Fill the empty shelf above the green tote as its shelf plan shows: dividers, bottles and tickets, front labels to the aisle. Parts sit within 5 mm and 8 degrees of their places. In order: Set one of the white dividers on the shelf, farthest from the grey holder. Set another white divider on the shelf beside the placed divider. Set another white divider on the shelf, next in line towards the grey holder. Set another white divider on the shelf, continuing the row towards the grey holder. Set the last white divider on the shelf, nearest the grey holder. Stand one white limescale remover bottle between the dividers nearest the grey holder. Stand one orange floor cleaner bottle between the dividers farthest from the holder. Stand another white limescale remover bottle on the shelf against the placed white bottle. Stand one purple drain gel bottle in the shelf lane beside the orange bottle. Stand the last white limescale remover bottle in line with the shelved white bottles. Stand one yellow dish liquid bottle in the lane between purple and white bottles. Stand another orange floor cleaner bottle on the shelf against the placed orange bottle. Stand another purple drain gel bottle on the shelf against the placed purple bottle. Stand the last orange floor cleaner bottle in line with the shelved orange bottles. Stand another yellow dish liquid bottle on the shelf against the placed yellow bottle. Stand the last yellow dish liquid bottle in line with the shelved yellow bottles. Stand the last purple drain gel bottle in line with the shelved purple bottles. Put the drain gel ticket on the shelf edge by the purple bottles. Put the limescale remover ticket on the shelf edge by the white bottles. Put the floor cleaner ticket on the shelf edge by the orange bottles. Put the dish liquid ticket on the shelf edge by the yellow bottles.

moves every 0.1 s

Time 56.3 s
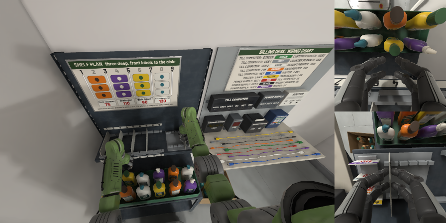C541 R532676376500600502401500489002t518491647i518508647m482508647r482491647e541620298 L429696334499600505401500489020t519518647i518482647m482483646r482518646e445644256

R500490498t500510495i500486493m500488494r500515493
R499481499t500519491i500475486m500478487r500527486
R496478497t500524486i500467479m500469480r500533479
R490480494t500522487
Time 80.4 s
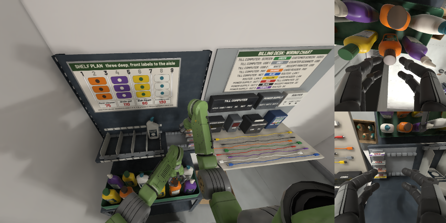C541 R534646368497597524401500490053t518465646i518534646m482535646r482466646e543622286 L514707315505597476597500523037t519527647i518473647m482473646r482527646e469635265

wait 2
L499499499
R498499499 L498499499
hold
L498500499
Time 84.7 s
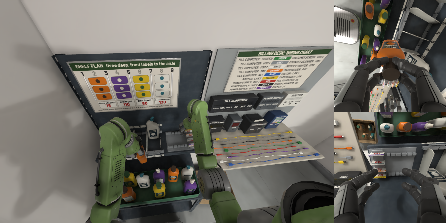C541 R533646368497597524401500490053t518465646i518534646m482535646r482466646e543622286 L459632330506594533457473586005t519511645i518489646m482488645r482515645e450623250

L450477531503471493500
L450481535502472493500
L450485538500473493500
L451488539498473493500
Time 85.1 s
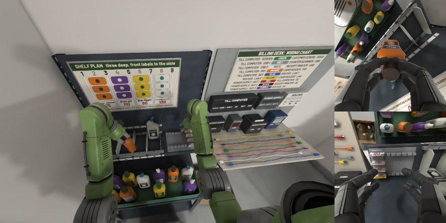C541 R533646368497597524401500490053t518465646i518534646m482535646r482466646e543622286 L438625344503593536423479561005t519511645i518490646m482488645r482515645e445617265

L451490541497474493500i501532479m501528484r501469483
L452492542496475494500
L453494542495476494500
L454496543494476495500
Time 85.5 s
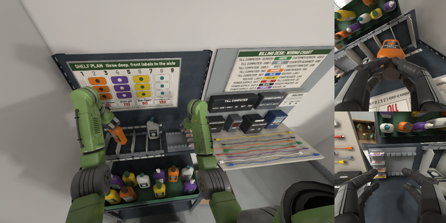C541 R534646368497597524401500490053t518465646i518534646m482535646r482466646e543622285 L420623360501596529406491534005t519511645i518490646m482488645r482515645e434609285

L455497542495476496500
L457497540495477497500
L463497533496481498500i501531479m501528484r501469483
L472496526498486499500i501531479m501528484r501469483
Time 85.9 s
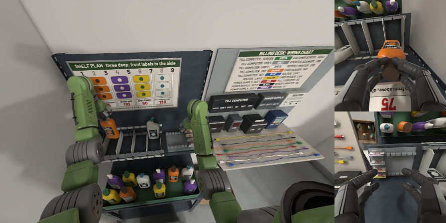C541 R534646367497597524401500490053t518465646i518534646m482535646r482466646e543622284 L399624379500599517400500499005t519511645i518490646m482488645r482515645e424598303

L483496515499490500500i501531479m501528484r501469483
L493495507i501531480m501528484r501469483
L499496502501498501500i501531479m501528484r501469483
Li501531480m501528484r501469483
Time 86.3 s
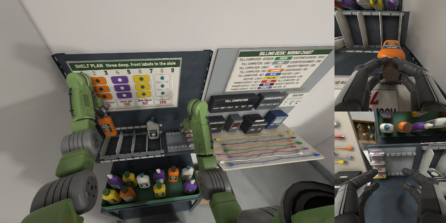C541 R534646367497597524401500490053t518465646i518534646m482535646r482466646e543622284 L394624384499599515401500490005t519511645i518490646m482488645r482515645e421592308

Li501531480m501528484r501469483
L502498498501500500500i501531480m501528484r501469483
Li501531479m501528484r501469483
Lt498484492i501531479m501528484r501469483
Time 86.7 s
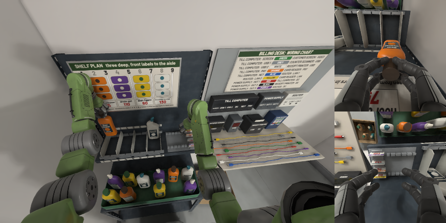C541 R534646367497597524401500490053t518465646i518534646m482535646r482466646e543622285 L394624384499599516401500489005t519511645i518490646m482488645r482515645e421593308

Li501531479m502528484r502469483
Li501531479m502528484r502469483
L502496497i502531479m502528484r502469483
L504495496i502531479m502528484r502469483
Li502531479m502528484r502469483
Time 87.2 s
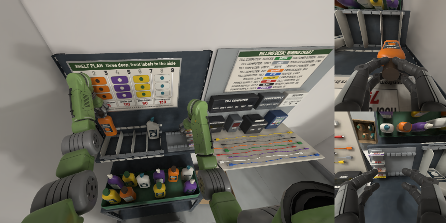C541 R534646367497597524401500490053t518465646i518534646m482535646r482466646e543622285 L394624384499599516401500489005t519511645i518490646m482488645r482515645e421593308

Li502531479m502528484r502469483
Li502531479m502528484r502469483
Li502531479m502528484r502469483
Li502531479m502528484r502469483
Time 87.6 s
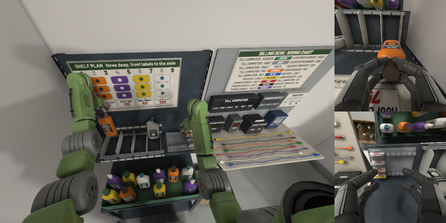C541 R534646367497597524401500490053t518465646i518534646m482535646r482466646e543622285 L394623384499599516401500489005t519511645i518490646m482488645r482515645e421593308

L502505498499500499500i502531479m502528484r502469483
L503515499498500498500i502531479m502528484r502469483
L502525501i502531479m502528484r502469483
L501530502i502531479m502528484r502469483
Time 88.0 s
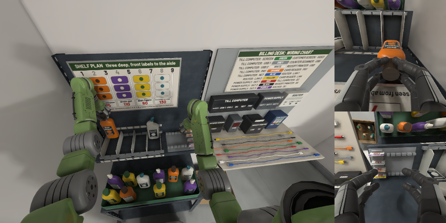C541 R534646367497597524401500490053t518465646i518534646m482535646r482466646e543622285 L395632385501599514401502489005t519511645i518490646m482488645r482515645e421595308

L501531501i502531479m502528484r502469483e500518500
L501528500i502531479m502528484r502469483
L501520499i502531479m502528484r502469483
L502511498i502531479m502528484r502469483
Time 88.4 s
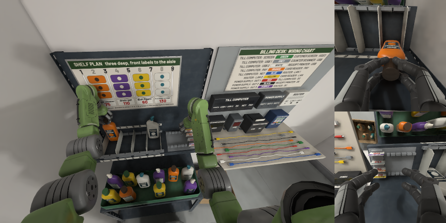C541 R534643367497597524401500490053t518465646i518534646m482535646r482466646e543620285 L395642385501599514401502489005t519511645i518490646m482488645r482515645e421600307

L502505497i502531479m502528485r502469483
Li502531479m502528485r502469483
Li502531480m502527485r502469483
Li502531480m502527485r502469483
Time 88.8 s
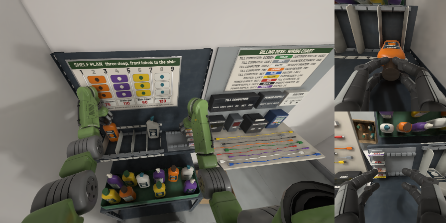C541 R534644368497597524401500490053t518465646i518534646m482535646r482466646e543621285 L395643386501599514401502489005t519511645i518490646m482488645r482515645e421601307

L501500498t499487494i502527483m502524488r502473486
Lt499494498i501512495m501511496r501488496
L502499498t500501500i500499500m500500501r500499500
L502499498m500499500r500501500
Lt500501500i500498500m500499500r500501500
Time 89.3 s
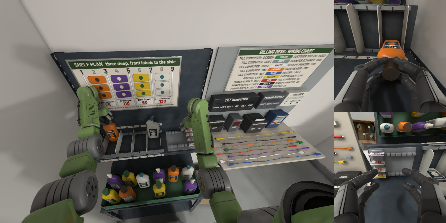C541 R534644368497597524401500490053t518465646i518534646m482535646r482466646e543621285 L395643386500599514401502489009t520513645i518489646m482487646r482517646e421601307

Lt499502499i500498499m500498499r500501499
Lt499504500i500495500m500495500r500503500
Lt499509500i500488500m500491500r500507500
Lt499510501m500491501r500508501
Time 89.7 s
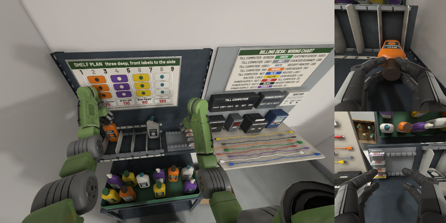C541 R534644368497597524401500490053t518465646i518534646m482535646r482466646e543621285 L395643386500599514401502489023t519520645i518481646m482481646r482522646e421601307

Lt499508501i500494501m500495501r500508501
Lt500502501r500502501
Lt500499500r500498500
Lt500498500
Lr500497500
L500499499
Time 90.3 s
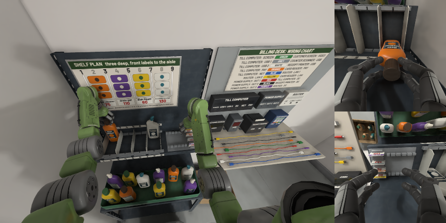C541 R534644368497597524401500490053t518465646i518534646m482535646r482466646e543621285 L395643386500599514401502489030t518523646i518477647m482477646r482524646e421601307

Lr500499500
hold
L501499498
hold
R501503497500501500500 L501495498t500505500i500495500m500495500r500505500
R501512493498501500500 L501487498t500510500i500489500m500489500r500511500
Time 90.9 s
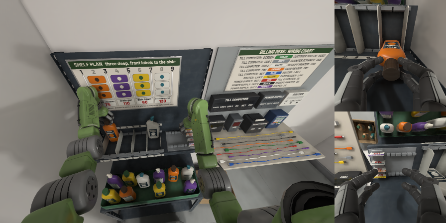C541 R534644367497597524400500490053t518465646i518534646m482535646r482466646e543621285 L394642386500599514401502489032t518524646i518476647m482476646r482524647e421601307

R502526487496501500500 L501477497t500510500i500489500m500489500r500511500
R503540480495502500500 L502471496
R504551475494502500500 L504473492
R505558472493503500500 L510482485
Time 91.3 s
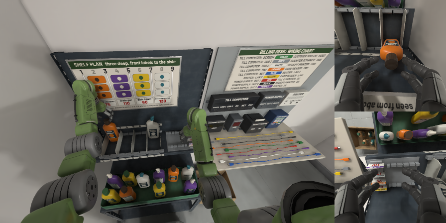C541 R534660360498599517400499493053t518465646i518534646m482535646r482466646e544629279 L395632385500599514401502489052t518534646i518466647m482466646r482534647e421597308

R505561471493503499500 L517496476499499500500
R504561472494503499500 L525511468499498500500
R503557475495502500500 L530523462
R503548482496502500500 L533532460498500500500
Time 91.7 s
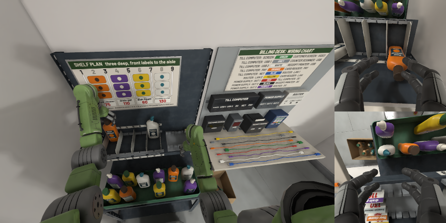C541 R536685349499600507400500497053t518465646i518534646m482535646r482466646e545639269 L404635373500599515401501487052t518534646i518466647m482466646r482535647e427609299

R502536489 L534536460497500500500
R501521496499501500500 L534538461497500500500
R501511498 L533539462
L532540462498501500500
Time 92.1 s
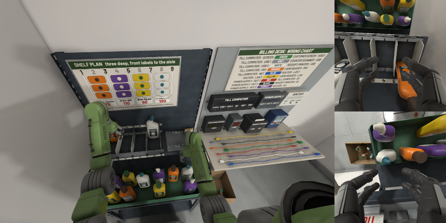C541 R536696347500600505400500498053t518465646i518534646m482535646r482466646e545642267 L417650358499599513401501487052t518534646i518466647m482465646r482535647e436625284

L533540462
L533540462498501500500
R500499499 L532538464
L529535467
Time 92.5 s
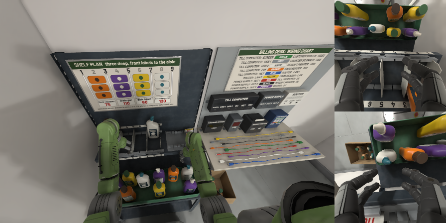C541 R536697347500600505400500498053t518465646i518534646m482535646r482466646e545642267 L431667343499599512401500489052t518534646i518466647m482465646r482535647e444639267

L523528473
L516520481
L510512488
L505506494
